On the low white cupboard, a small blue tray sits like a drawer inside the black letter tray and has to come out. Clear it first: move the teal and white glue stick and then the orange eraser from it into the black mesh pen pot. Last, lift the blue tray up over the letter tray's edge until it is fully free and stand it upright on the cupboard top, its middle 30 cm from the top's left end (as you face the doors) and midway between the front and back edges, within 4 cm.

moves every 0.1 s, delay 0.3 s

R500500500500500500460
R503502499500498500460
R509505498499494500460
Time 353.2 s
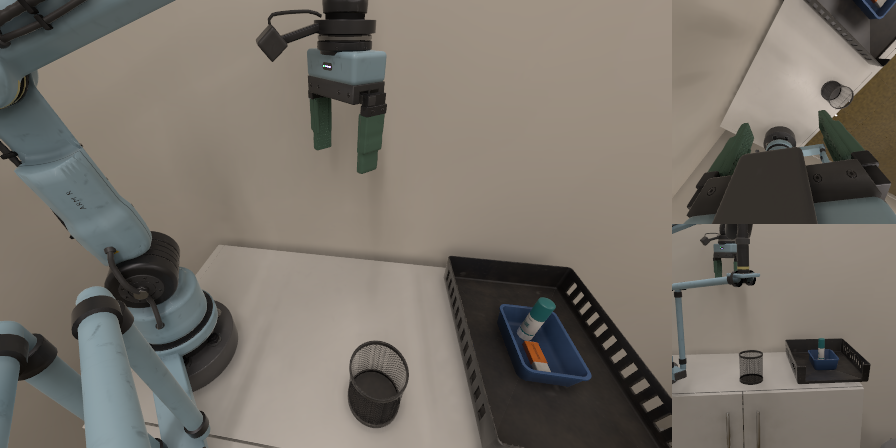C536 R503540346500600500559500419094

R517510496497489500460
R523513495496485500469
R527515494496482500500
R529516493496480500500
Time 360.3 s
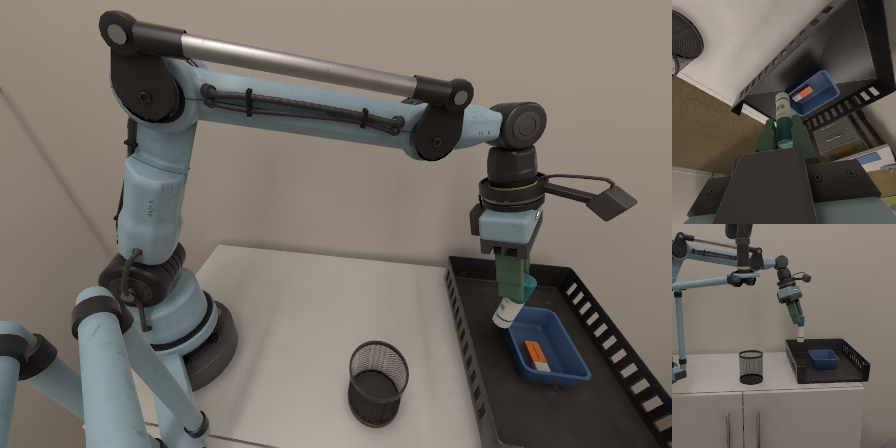C536 R560575313526594478566499575023

R445498477499508500500
R449500479500508501500
R456502482500507501500
R465502486500505501500
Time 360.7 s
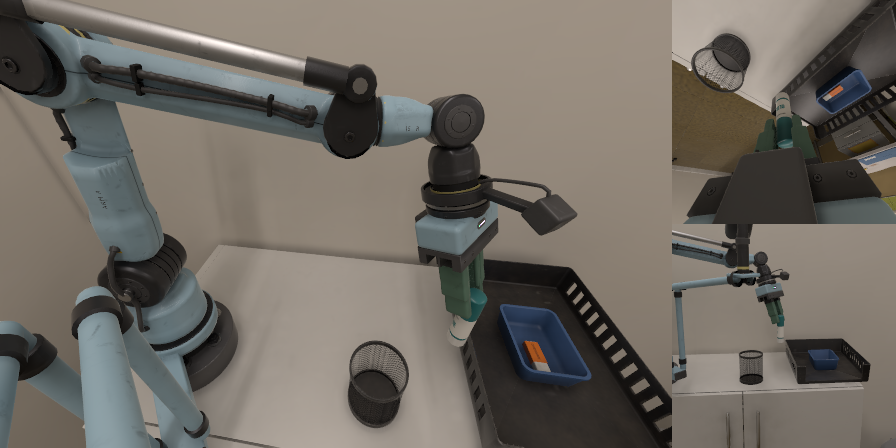C536 R539572304524594475573499568023

R475502489500503500500
R484501493500502500500
R492501496
hold
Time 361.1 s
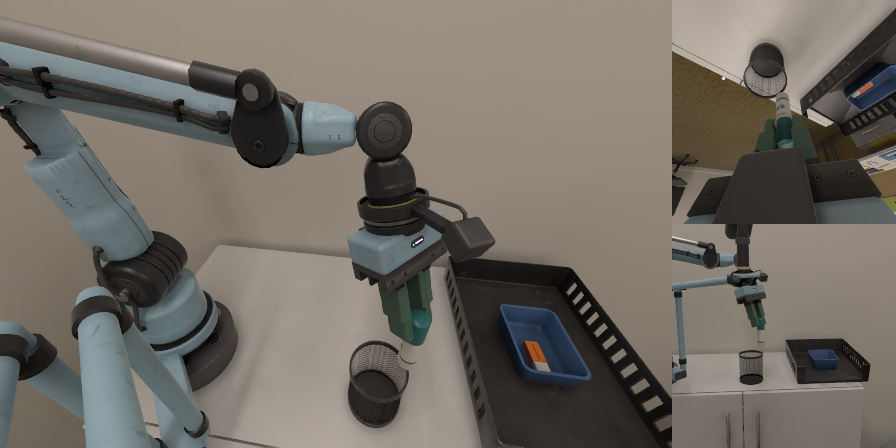C536 R521573297521594473579500561023

R499500499
hold
hold
R500512501
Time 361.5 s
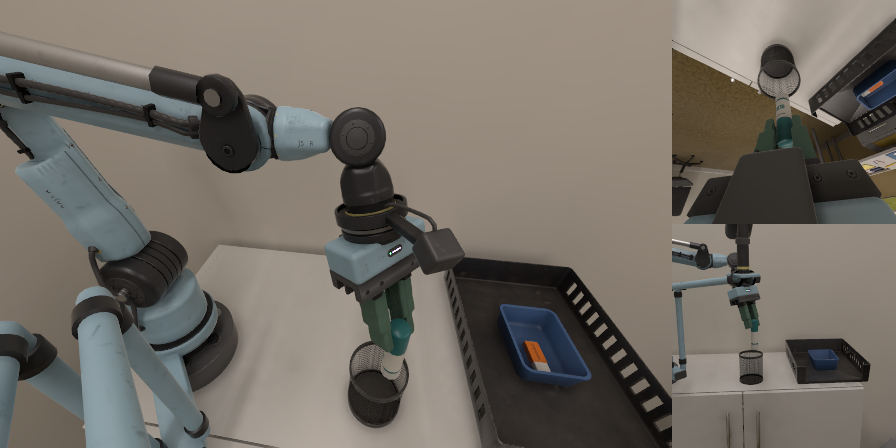C536 R517573295521594473580500559023

R500525501
R500537500
R500541500
R500542500
R500540500
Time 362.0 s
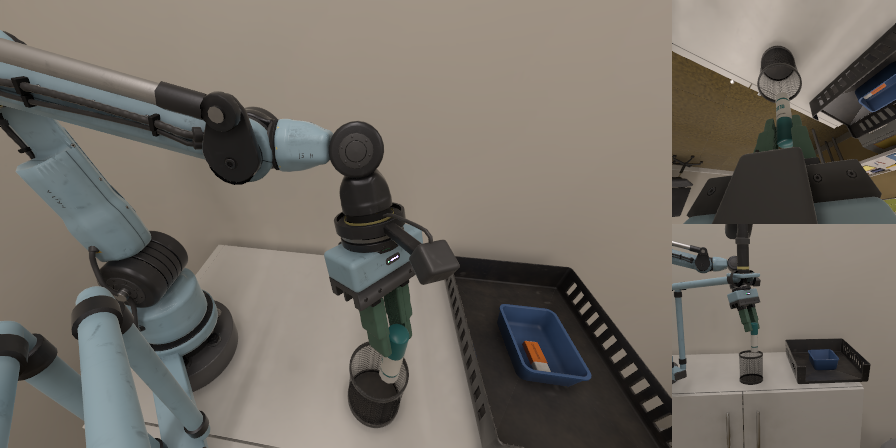C536 R517578295521594473580500559023

R500532500
R500525500
R500517500
R500512500
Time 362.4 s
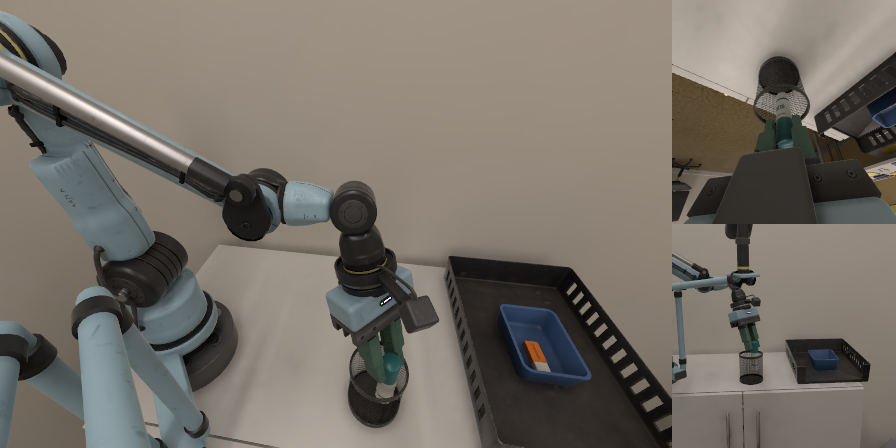C536 R517595295521594472580500559023

R500506500
hold
hold
hold
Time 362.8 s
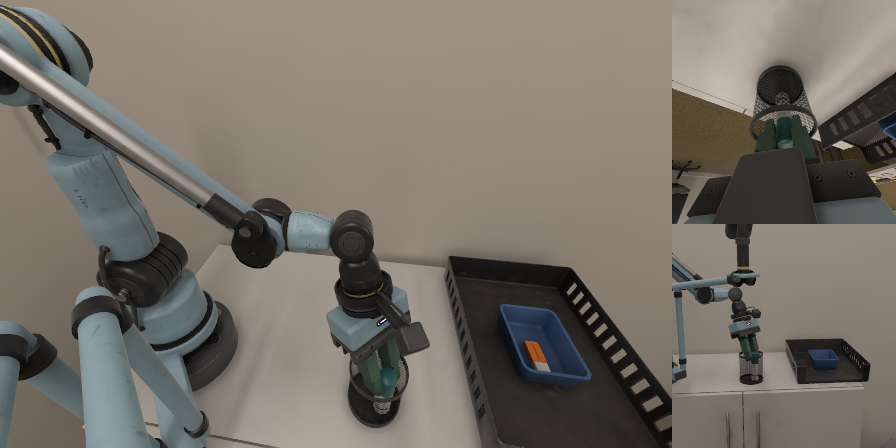C536 R517602295521594473580500559023

R500500500500501500510
R500500500500501500506
hold
hold
hold
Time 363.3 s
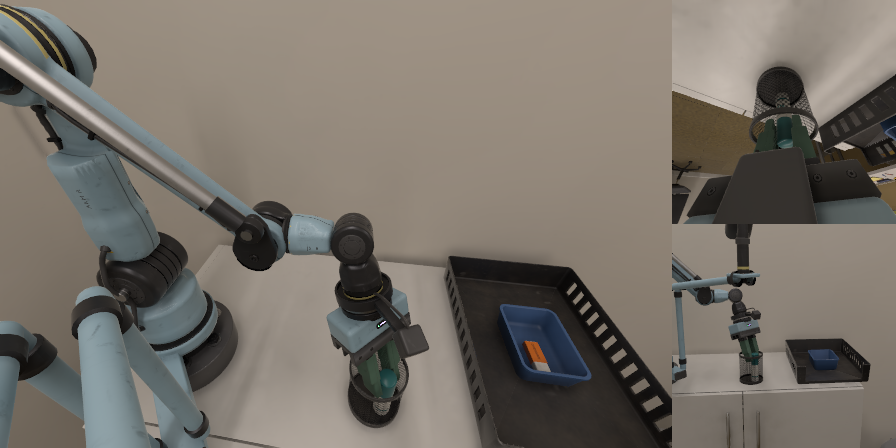C536 R517602295520594472581500559023

hold
R500494500
R499483500
R501471501
R503463501
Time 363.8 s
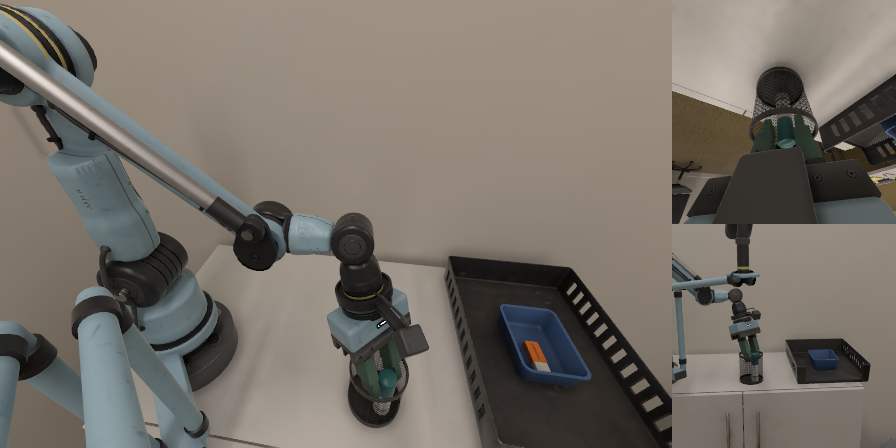C536 R517602295520594472581500559029

R510466504501502500500
R520477507503506500500
R533490511505510499500
R545501515507514499500
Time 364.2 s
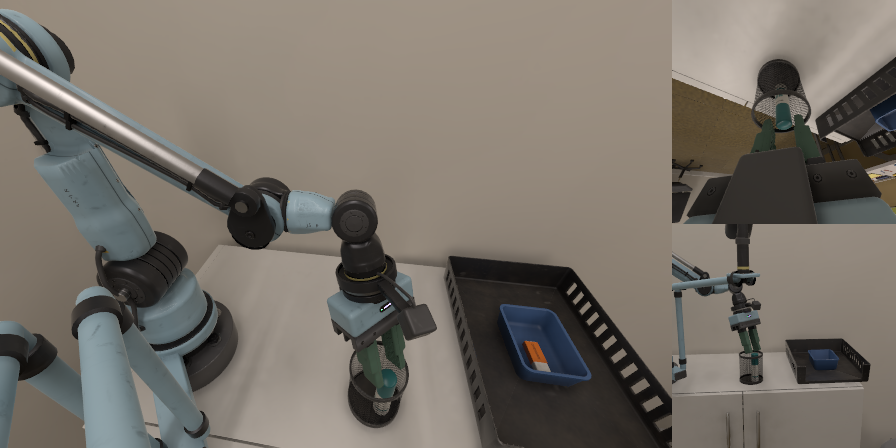C536 R517591295520594473581500559029

R552507518508516499500
R556510520509516499500
R556510520509516498500
R556510519508517498500
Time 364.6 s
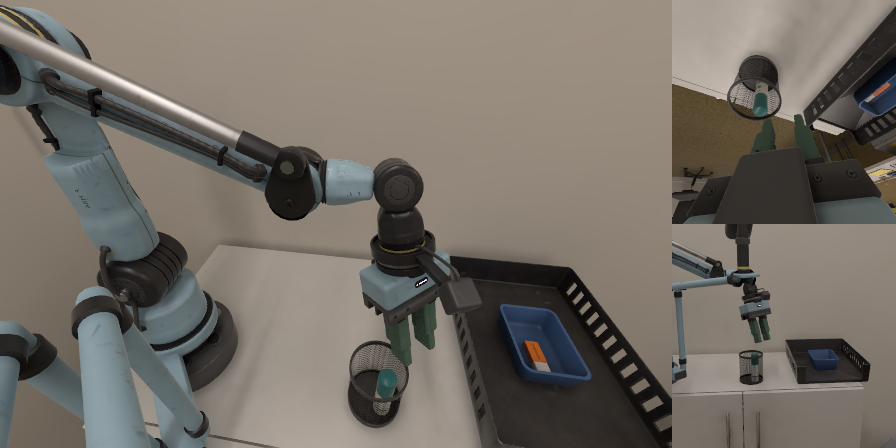C536 R528587299518595476587496549029

R556510519508517498500
R556511519509517498500
R554513519509516498500
R553516518509516498500
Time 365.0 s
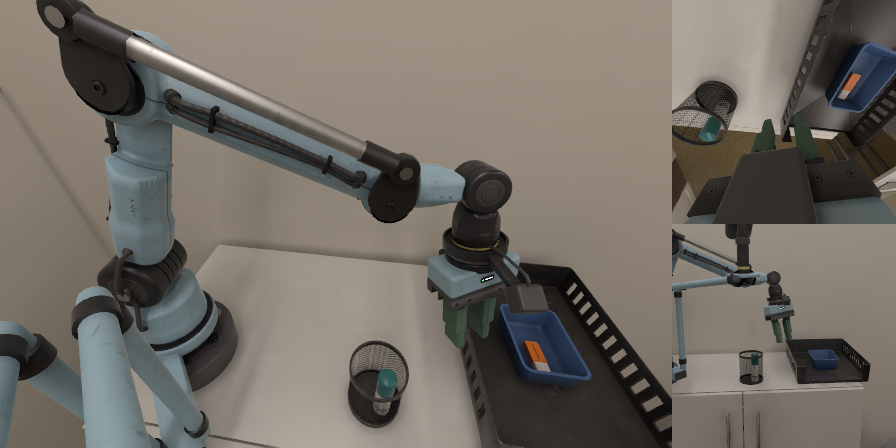C536 R553591307514598484597490524029

R549518517508515498500
R543518515507514499500
R533515511505511499500
R523511507504507499500
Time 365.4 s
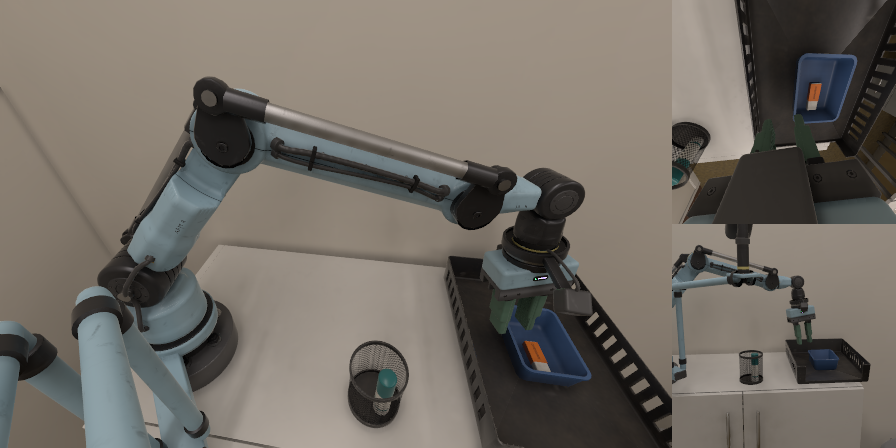C536 R571596314513599491599487504029

R515507504503504498500
R509504503502502499500
hold
R501500500500501500500
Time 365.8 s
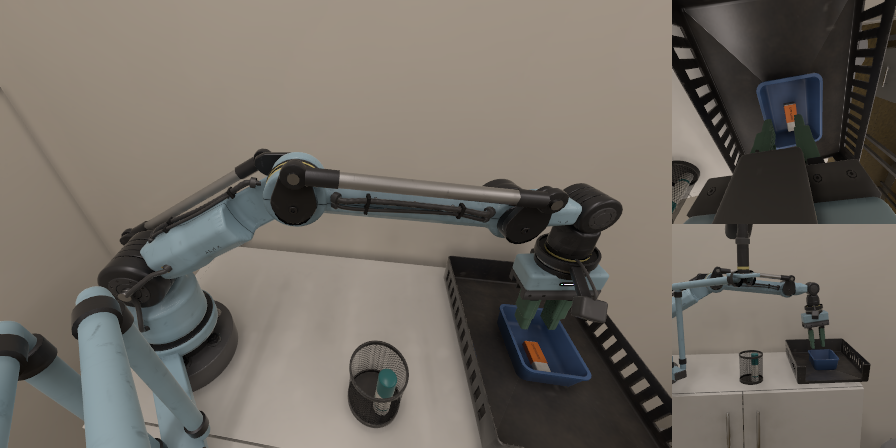C536 R585602318513599497598487488029

hold
hold
hold
R502508500500500500504
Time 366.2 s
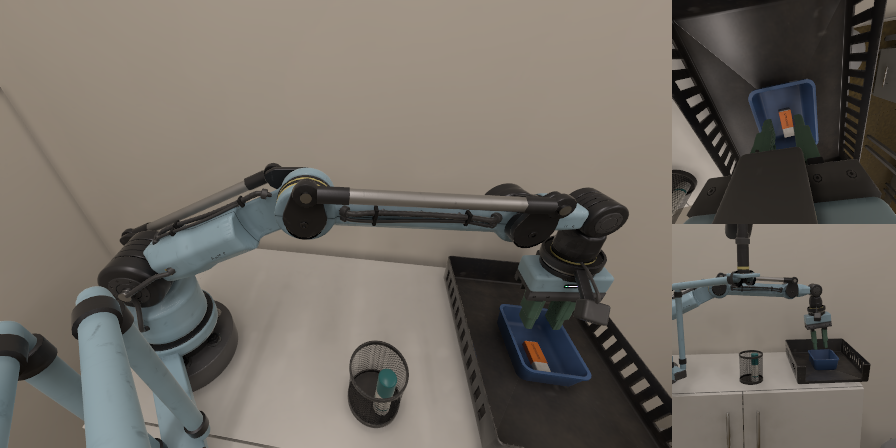C536 R587603319514599498598486485029

R503517499
R503524499
R503525499
R503524500
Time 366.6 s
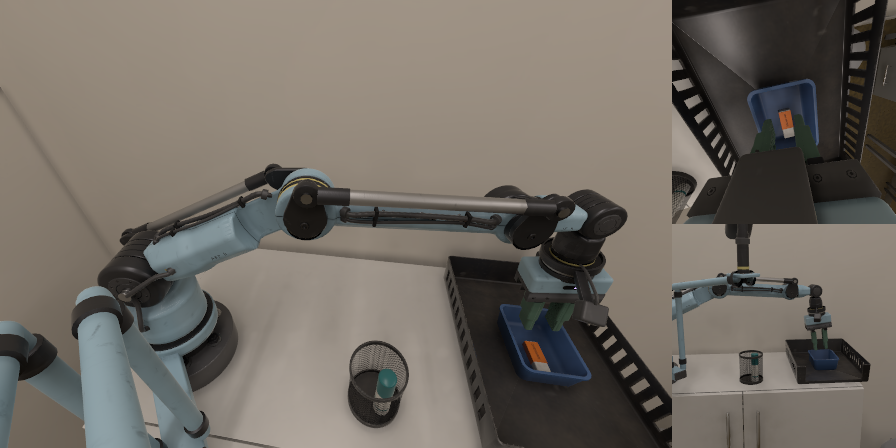C536 R587606319514599498598486485029

R503521500
R502516500
R502510499
R501505499
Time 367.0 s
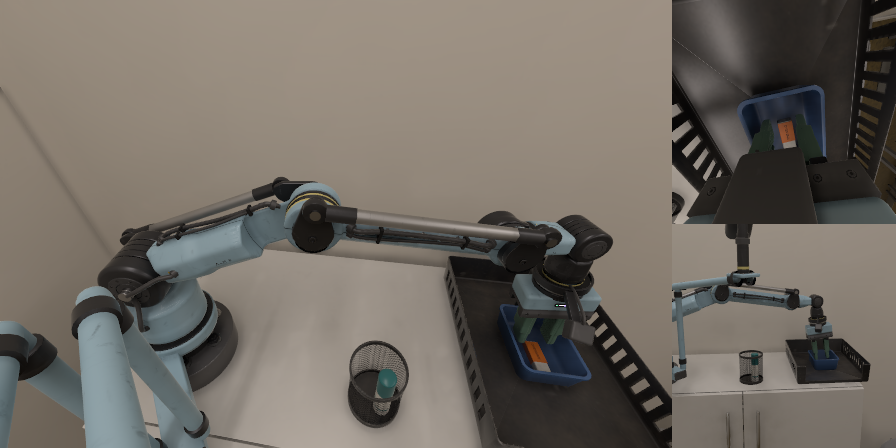C536 R588615319514599498598486485033

hold
hold
hold
R500500501500500500493
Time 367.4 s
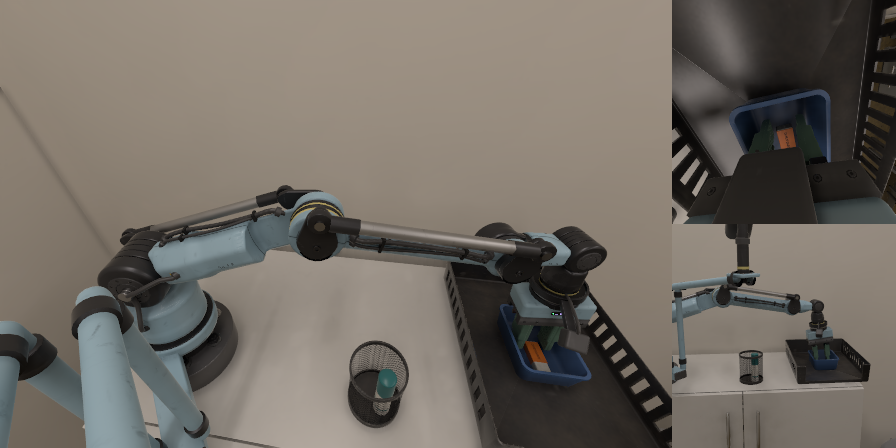C536 R589618318514599498598486485033

hold
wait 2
R500500500500500500493
hold
R500500499500500500493
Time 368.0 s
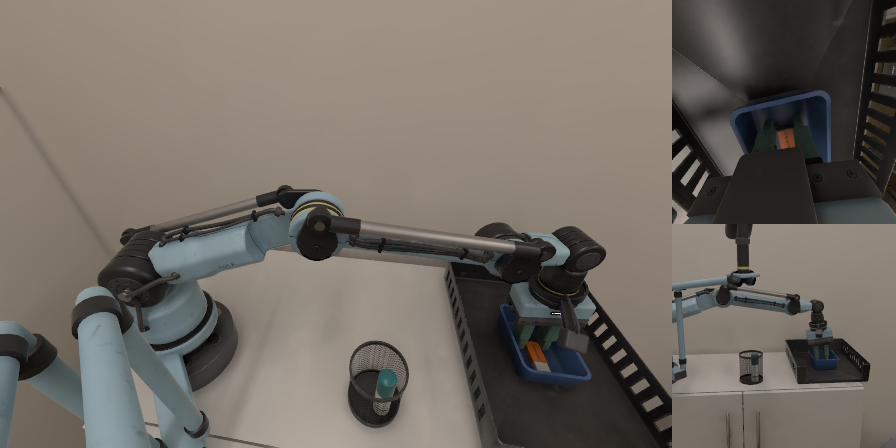C536 R589618319514599498598486485026

hold
R499493500500500500493
R497482500500500500504
R494468500
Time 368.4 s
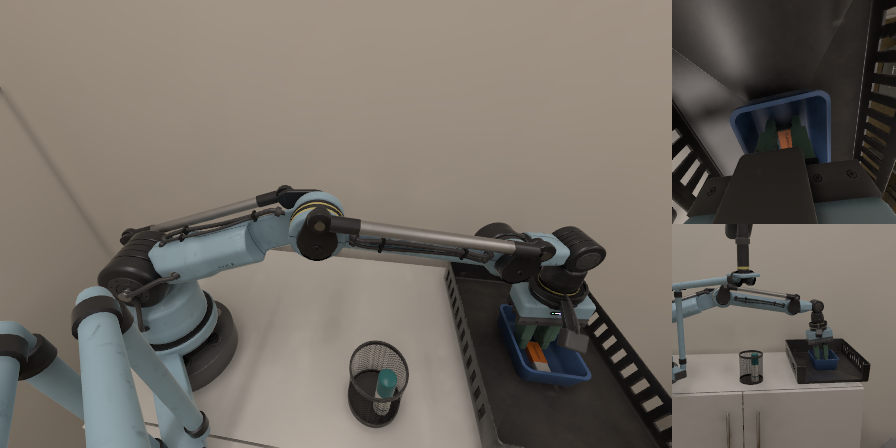C536 R589618319514599498598486485022

R491455500
R490454499500502498500
R490465499501507496500
R492478498503512493500
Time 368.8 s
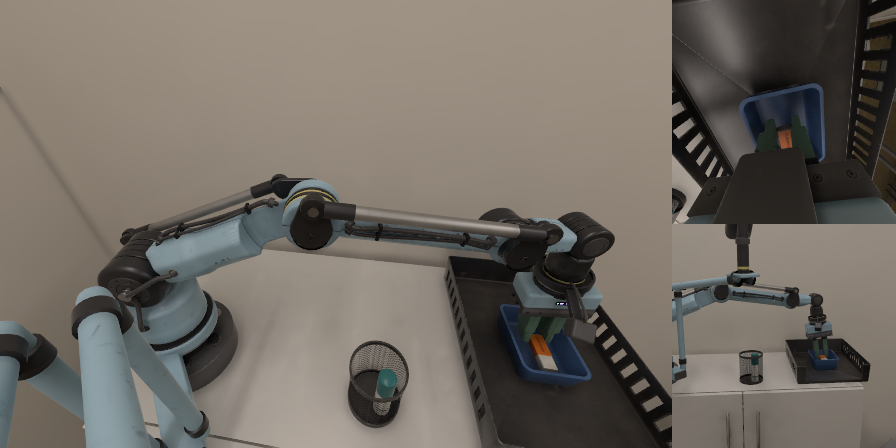C536 R587609318514599498598486485022

R493485498504515491500
R494488497504517489500
R494490496504517489500
R493491495504517489500
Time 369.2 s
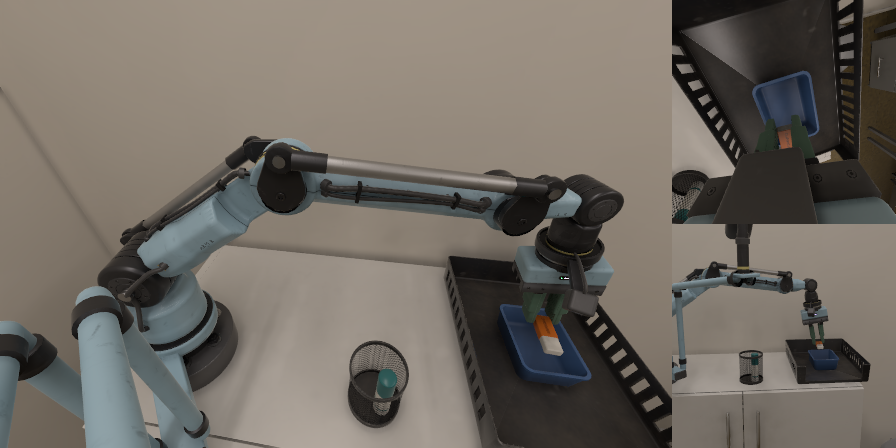C536 R584596318522598499594479472022

R492491495504517490500
R491491495503518490500
R491492495503517490500
R490491494504517489500
